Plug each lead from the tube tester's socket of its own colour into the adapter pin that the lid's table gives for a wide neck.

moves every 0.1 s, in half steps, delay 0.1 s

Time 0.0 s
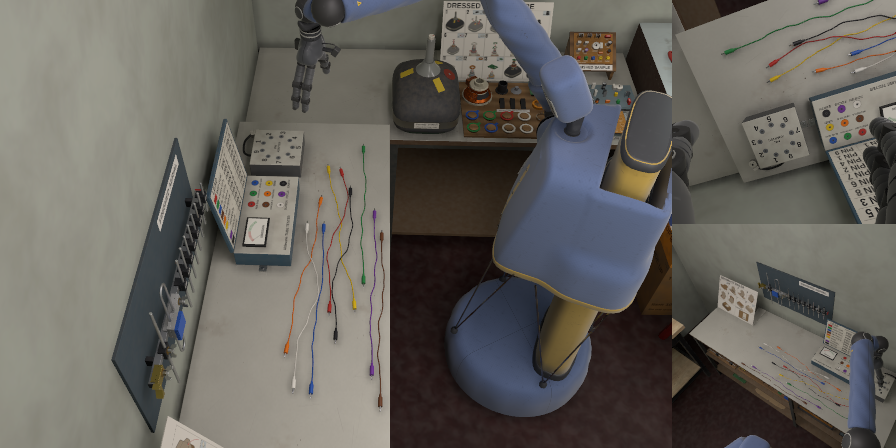C551 R479833650500600501460501408152t500408677i515590678m485590678e593751670

R502498496
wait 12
R500498497e492498506
Re490496510
hold
Re490496510
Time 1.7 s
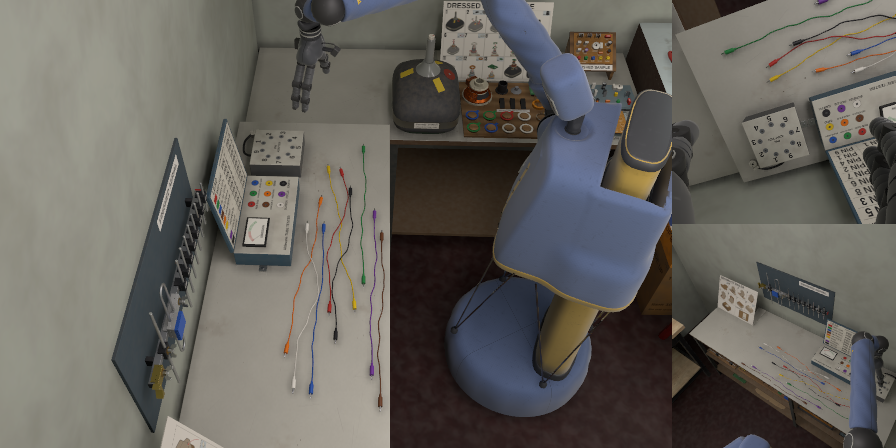C551 R478833650500600501460501408152t500408677i515590678m485590678e592750671

Re489490513
Re490488517
R503500498e489492515
Re490490517
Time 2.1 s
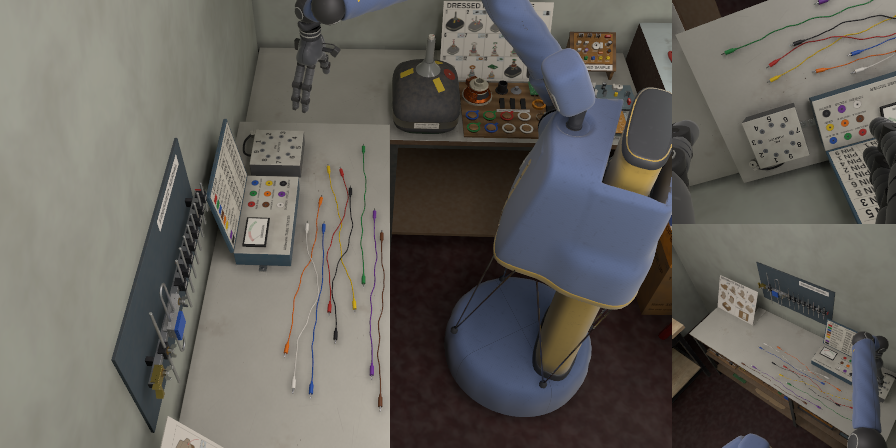C551 R478833650500600501460501408152t500408677i515590678m485590678e591747674

Re488488518
Re487486519
R500500497e486486518
Re485484520
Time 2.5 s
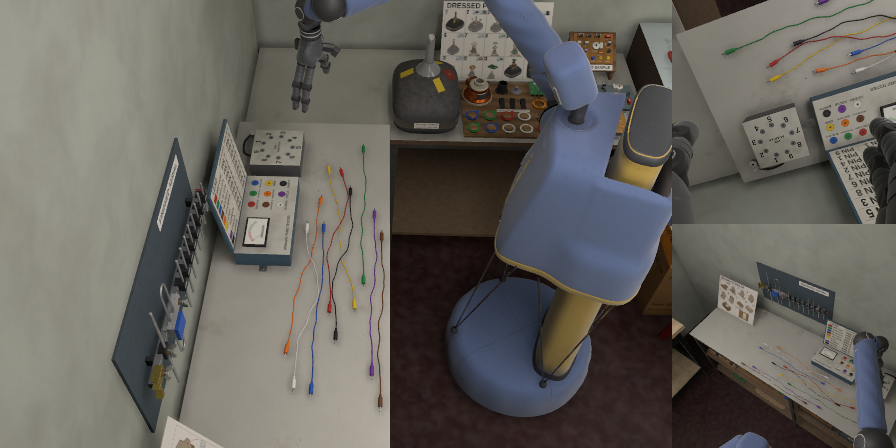C551 R479833650500600501460501408152t500408677i515590678m485590678e590744678

Re485484520
Re485482520
Re485484520
Re482482520
